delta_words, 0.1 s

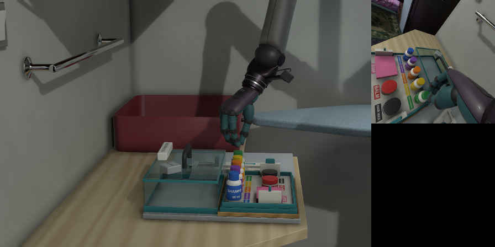R 129 406 1542, 0 100 0, -84 0 -54, 2, tips 15 39 124, 24 56 126, 6 56 126, -10 40 66, -22 39 59. Base. Camera 541, 0 23 97, 100 2 0

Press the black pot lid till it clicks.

R right 0 open 1t500499500i500499500m500500500r500500500l500500500 B500500500
